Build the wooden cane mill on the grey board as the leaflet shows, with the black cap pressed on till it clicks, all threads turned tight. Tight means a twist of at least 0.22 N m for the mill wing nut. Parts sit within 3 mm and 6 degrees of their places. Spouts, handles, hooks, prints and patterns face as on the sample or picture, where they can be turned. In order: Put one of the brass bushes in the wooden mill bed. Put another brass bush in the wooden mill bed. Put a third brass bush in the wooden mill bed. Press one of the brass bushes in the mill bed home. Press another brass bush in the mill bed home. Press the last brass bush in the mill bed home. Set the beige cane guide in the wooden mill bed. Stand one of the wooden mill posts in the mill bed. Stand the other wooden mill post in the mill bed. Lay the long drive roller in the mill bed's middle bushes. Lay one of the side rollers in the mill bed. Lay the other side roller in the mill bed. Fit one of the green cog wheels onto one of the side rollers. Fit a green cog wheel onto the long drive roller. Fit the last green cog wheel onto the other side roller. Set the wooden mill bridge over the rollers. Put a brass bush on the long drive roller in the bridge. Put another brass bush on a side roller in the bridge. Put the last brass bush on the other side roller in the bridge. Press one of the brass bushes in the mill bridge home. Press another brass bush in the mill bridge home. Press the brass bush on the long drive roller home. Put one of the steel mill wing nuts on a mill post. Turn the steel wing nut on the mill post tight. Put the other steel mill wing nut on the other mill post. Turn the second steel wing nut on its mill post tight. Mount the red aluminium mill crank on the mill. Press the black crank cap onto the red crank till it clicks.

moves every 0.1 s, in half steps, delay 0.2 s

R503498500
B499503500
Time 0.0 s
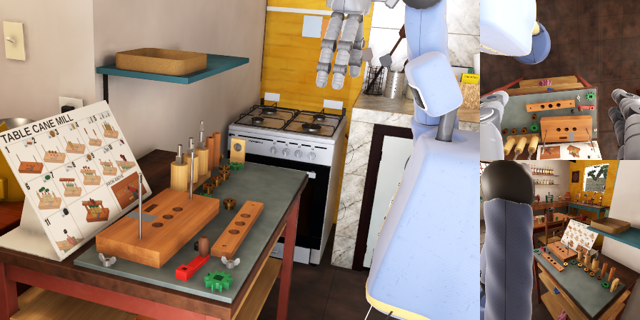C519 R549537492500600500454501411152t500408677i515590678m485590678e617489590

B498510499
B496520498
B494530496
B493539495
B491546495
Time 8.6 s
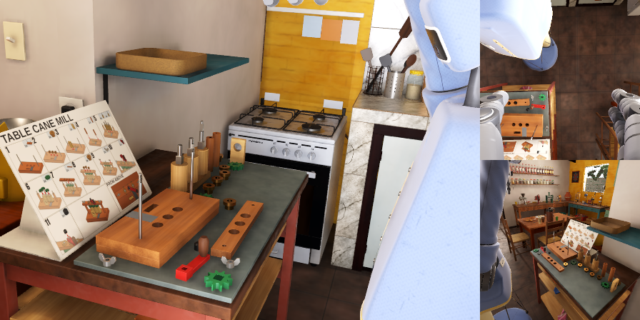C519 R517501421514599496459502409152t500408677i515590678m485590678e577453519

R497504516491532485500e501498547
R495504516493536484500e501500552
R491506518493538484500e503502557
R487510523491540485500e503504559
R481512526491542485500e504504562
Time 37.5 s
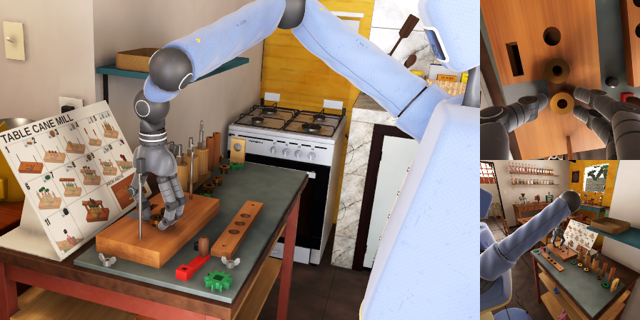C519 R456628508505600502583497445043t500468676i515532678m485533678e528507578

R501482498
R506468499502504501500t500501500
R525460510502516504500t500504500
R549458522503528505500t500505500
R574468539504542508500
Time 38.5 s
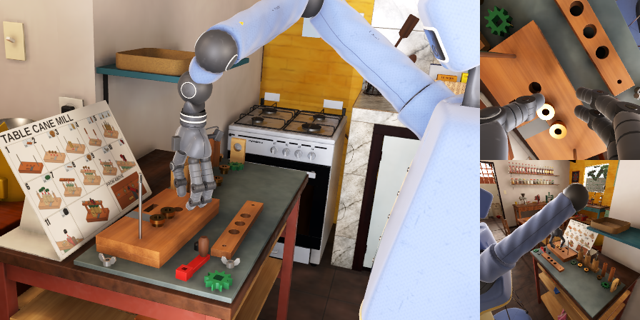C519 R476618521497600506553507415046t500465677i515533678m485534678e545498595

R532504600497536500500e562522579
R519504608497530500500e562524576
R510504608498526499500e558526568
R506504607497524497500e555526560
R503504611497524497500e554526557
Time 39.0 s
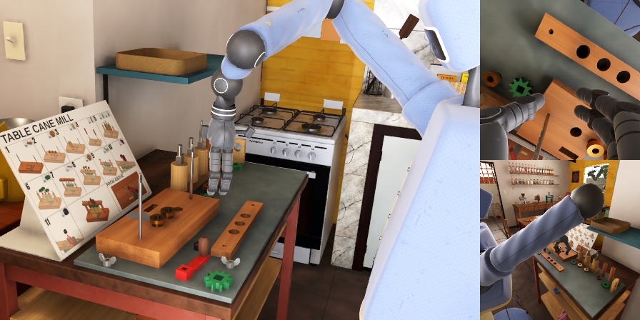C519 R489620551495600505512506401046t500465677i515533678m485534678e568501621

R502504609498522499500e551526551
R500504608498522499500e549526545
R499504610497522497500e544526538
R499504607498522496500
R498508598500522497500
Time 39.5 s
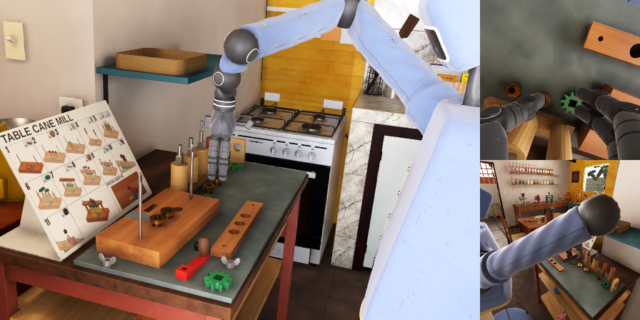C519 R489622579498600502492502400046t500465677i515533678m485534678e580507633

R498516573501516498500
R499520546501510498500
R499512520
hold
R501496496502500501500
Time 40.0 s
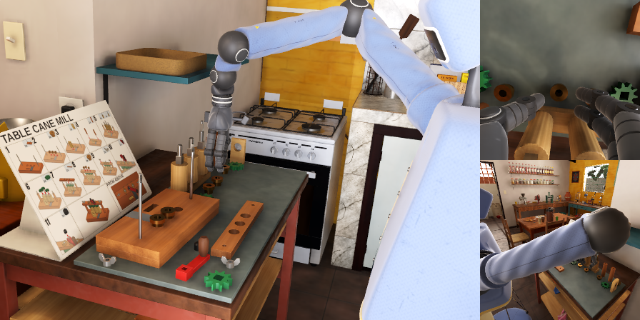C519 R489626602501600500476500403046t500465677i515533678m485534678e587513640

hold
R500502497
R501522496e493512505
R502542494e492522509
R501546496499502502500e491528511
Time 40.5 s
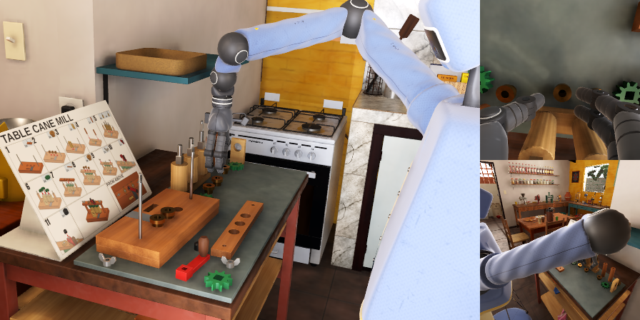C519 R489626603501600500475501403046t500465677i515533678m485534678e587514641

R500536497
R501518498
hold
R501496496
hold
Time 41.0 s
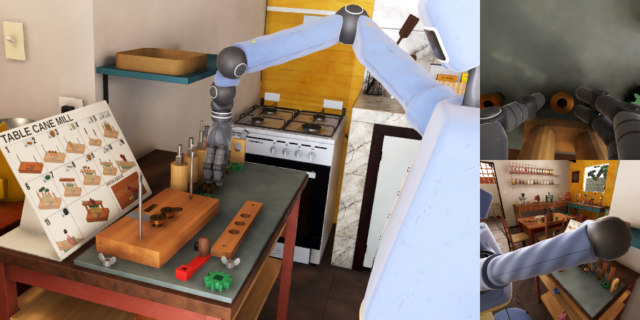C519 R489637603500600500474500403046t500465677i515533678m485534678e585519642

Rt500506500i500495500m500495500
Rt500513500i500488500m500488500
Rt500513500i500488500m500488500
Rt500502500i500499500m500498500
Rt500508497i500495498m500493498
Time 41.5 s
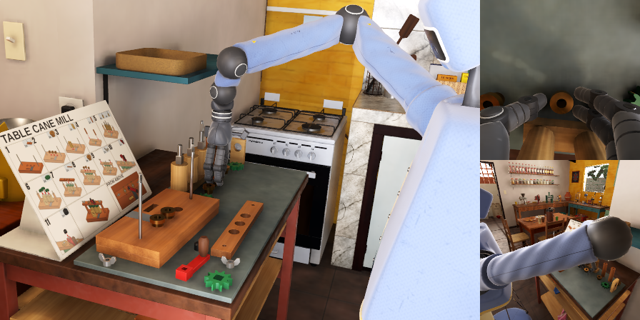C519 R489637602500600500474500403036t500471677i515529678m485529678e585519642

Rt500518492i500488495m500486494
Rt500525488i500482493m500479492
Rt500523489
R500492497t500523490i500483494m500478492
R502474494502498501500
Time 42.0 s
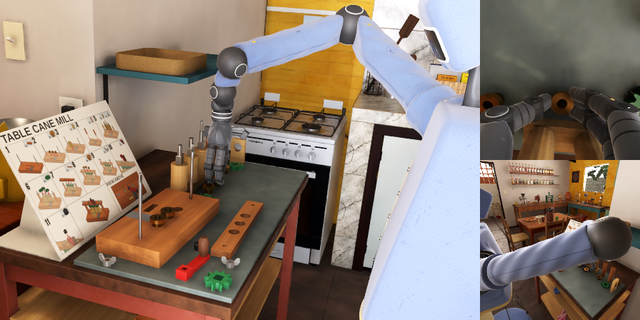C519 R489637602500600500474500403023t500478675i515522677m485525678e585519642

R503458484502492501500
R509450454502474501500
R514452422504456501500
R517460403506444502500e484458469
R513470395504440501500e478460464
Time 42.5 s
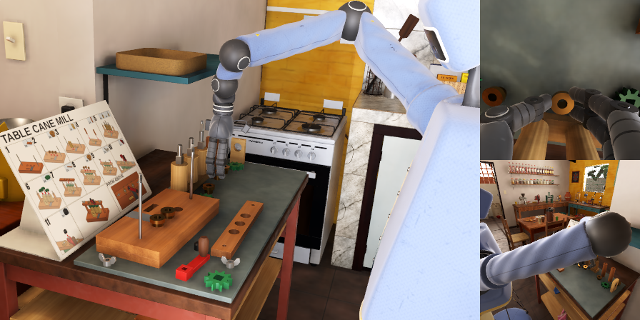C519 R489630598499600500483500401023t500478675i515522677m485525678e587515641

R511478391504440501500e467466461
R510484389506440499500e461470459
R511486388506440499500e457470455
R509488387506440499500e453470450
R505486389506438499500e451470443
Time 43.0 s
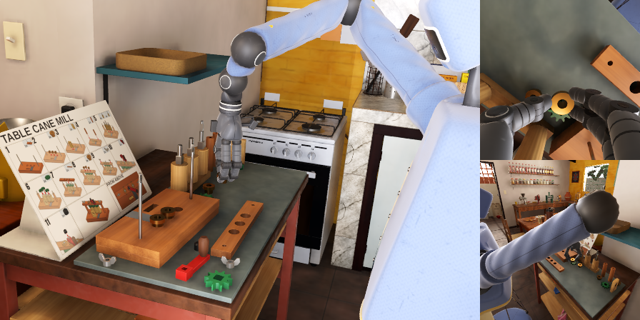C519 R493622570496600505538506408023t500478675i515522677m485525678e579503629

R496490397505440497500e450476441
R481490405504442495500e444482439
R462490420501444493500e442488441
R438492434499442489500e440496441
R418498449496442489500e437506441
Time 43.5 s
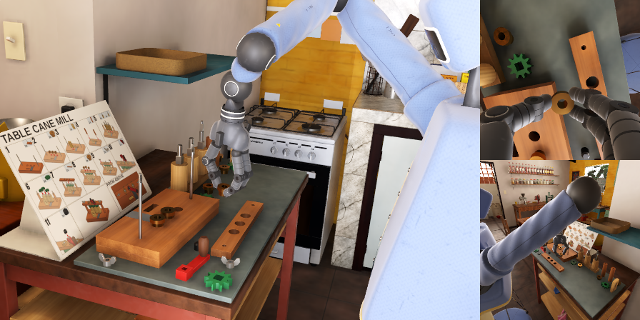C519 R493620542494600508582509444023t500478675i515522677m485525678e564494612

R407502466492448488500e438514450
R407506481490456490500
R425518494491466492500
R453522498495480496500
R477512500497492500500
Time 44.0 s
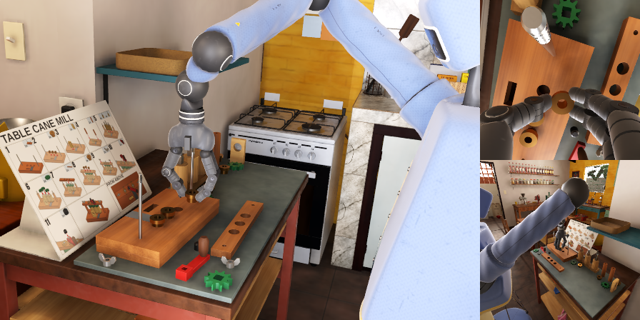C519 R471620530503600502600497491023t500478675i515522677m485525678e547495595

hold
hold
R503498497
hold
hold
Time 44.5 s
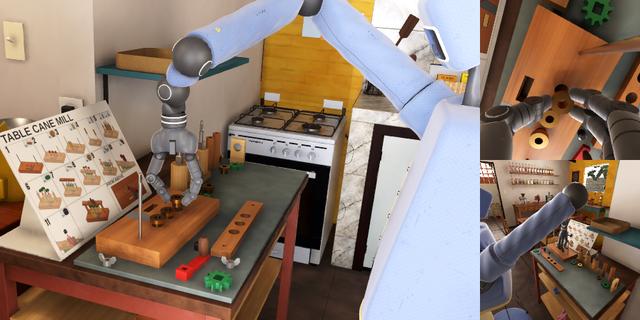C519 R465624529505600499600495501023t500478675i515522677m485525678e543498593

hold
R501498498
hold
R500498497
hold
Rt500522491m500477491
R502502501
R502508510
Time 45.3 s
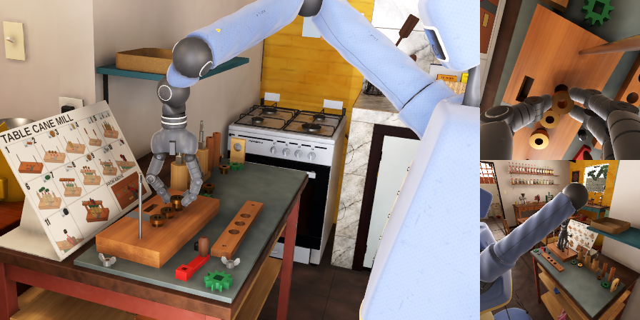C519 R464624529505600499600495501023t500478675i515522677m485525678e543499593

R502510510
R500508503
R500506497
R501504496
R503504497
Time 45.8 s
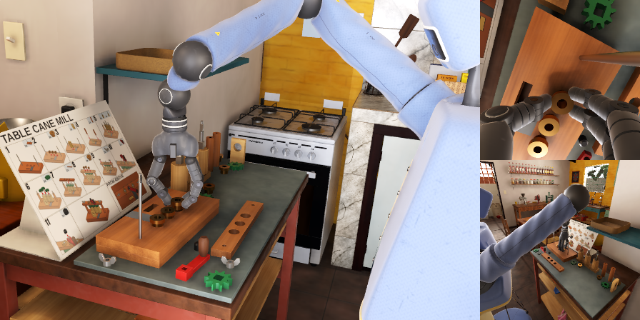C519 R464627531505600499600495501023t500478675i515522677m485525678e543500595

R501506498
R501508498
R501510498
R501510498
hold
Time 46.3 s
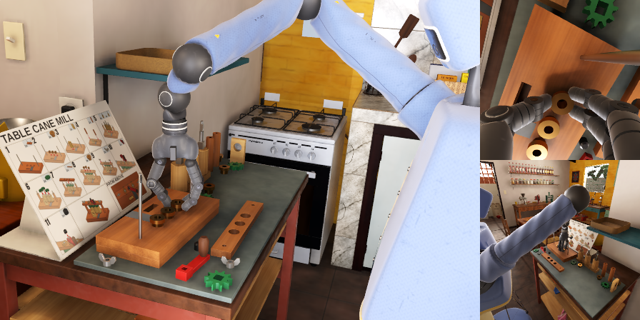C519 R465628531505600499600495501023t500478675i515521677m485524677e542501595

hold
R500498497
hold
hold
hold
hold
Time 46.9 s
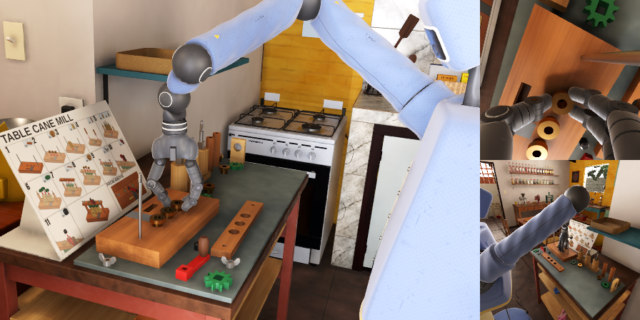C519 R464628531505600499600495501023t500478676i515521677m485524677e542501595

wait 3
Rt500520492i500485495m500480493
Rt500509497i500493498m500491497
Rt500499500i500501500m500501500
Rt500498500i500502500m500502500
Rt500497500i500503500m500502500
Rt500497500i500503500m500503500
Rt500497500
Rt500497500
R501498498m500499500
R501494498t500498500m500499500
R501486496
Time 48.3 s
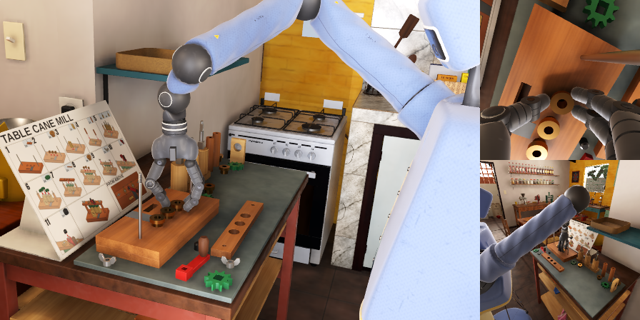C519 R464628531505600500600495501032t500473675i515526677m485529678e542501595

R501478496t500498501i500501500
R503472497i500502501m500501500
R501476498t500498501i500503501
hold
hold
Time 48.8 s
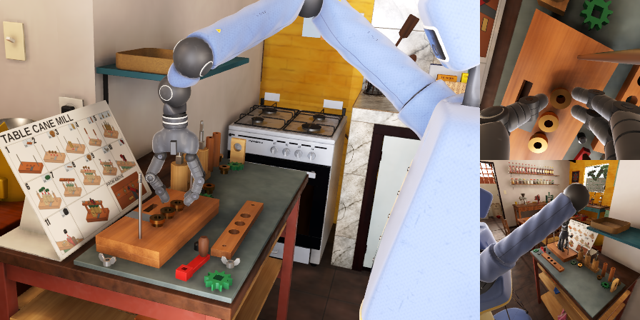C519 R465624531505600500600495501035t500470676i515527677m485529678e544499595

hold
R497492487t500501500i500499500m500499500
R495484478t500505500i500495500m500496500
R491480470
R489480466502500501500t500505500i500495500m500496500
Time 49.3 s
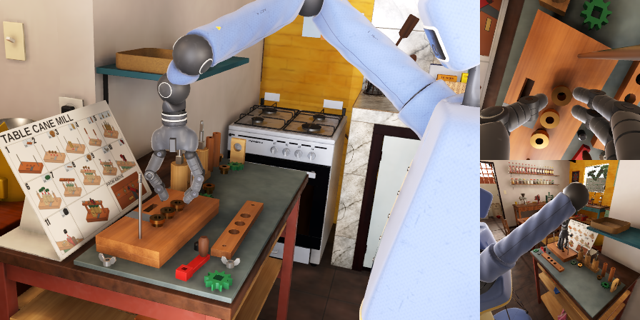C519 R464622530505600499600495501036t500470676i515528678m485529678e544498594

R487482462t500505500i500495500m500496500
R484484456t500505500i500495500m500496500
R482490452t500505500i500495500m500496500e477498461
R482496449502500501500t500505500i500495500m500496500
R483502451500500503500t500505500i500495500m500496500
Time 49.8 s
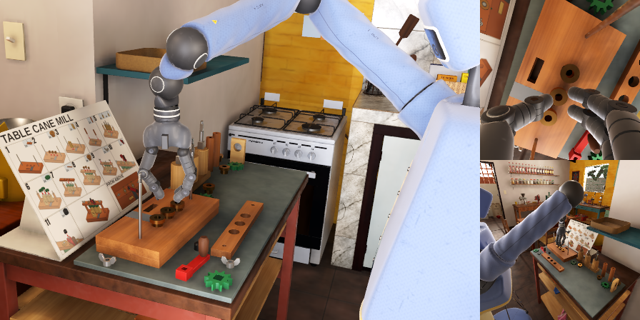C519 R460618520505600500600495500020t500479676i515520678m485523678e540497587

R486504457t500505500i500495500m500496500
R490508468t500505500i500495500m500496500
R492512475t500505500i500495500m500496500
R494514482t500505500i500495500m500496500
R498516490t500505500i500495500m500496500
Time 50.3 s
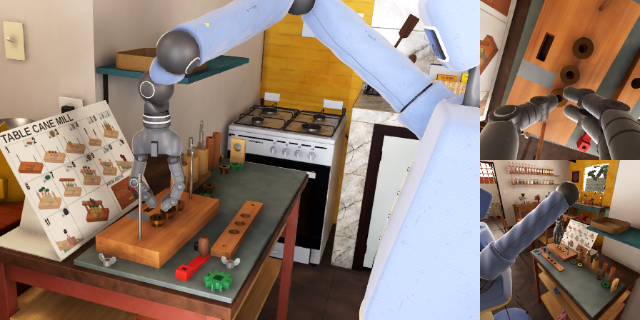C519 R456619509504600500600496500006t500486676i515513678m485517678e535497578

R501518496i500496500m500496500
R501520498i500497500m500496500
R501522498m500495500
R501524498m500496500
R501530498t500503499i500497499m500498499
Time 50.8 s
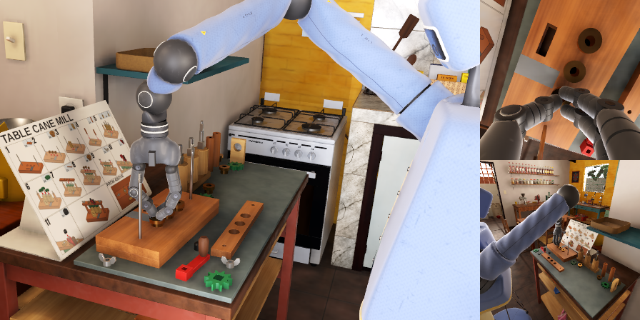C519 R456624508503600500600497500000t500492676i515507678m485511678e532501577

R501528498t500504498i500497499m500499499
R501526498
R501530498
R501534498500498500500
R503538500
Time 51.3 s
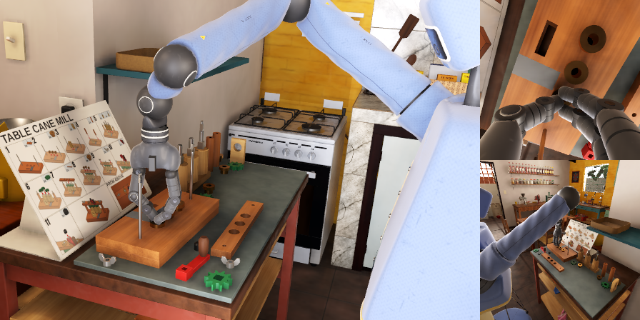C519 R455627508503600500600497500000t500494674i515506677m485508677e530503578

R503538500
hold
hold
R503520500
R503500500e503494497
R505478504
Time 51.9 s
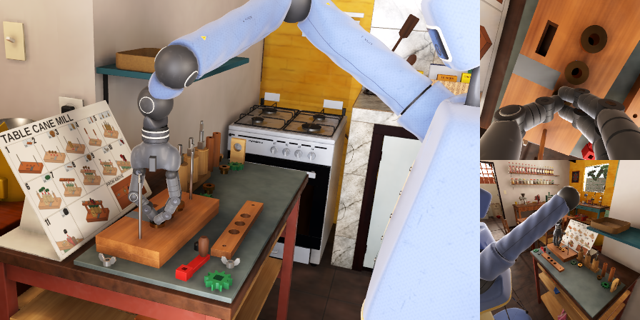C519 R455627508502600500600498501000t500494674i515506676m485508676e530503578

R508460512t500503500
R519458534t500504499i500496499m500498500
R527476553t500505498i500496498m500498499
R522500546t500505498i500495498m500497499
R512516530t500506497i500494497m500496498
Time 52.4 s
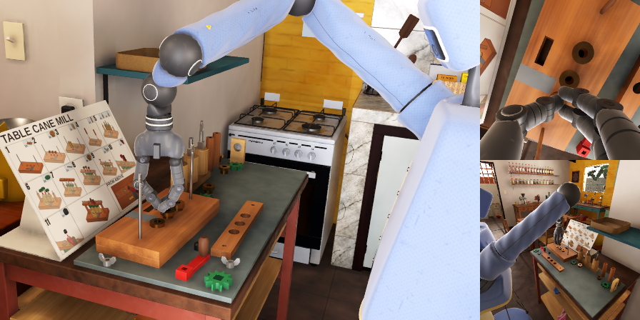C519 R458620514502600500600498501000t500494675i515506678m485508677e535498581

R504522511t500507497
R501520498i500493497m500495498
R501520496t500502499i500497499m500499500
R503520497t500503499i500496499m500498500
R503526497t500509496i500492497m500494498
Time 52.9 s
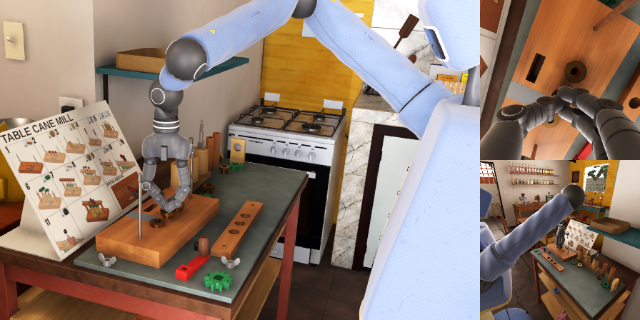C519 R460624520503600500600497501000t500495675i515506677m485507676e538500587

R503530497t500510495i500492497
R503528497t500511495i500492497m500494498
R501528498t500511495i500491496m500493497e490514497
R501534498i500490496
R501538498t500512495m500492497
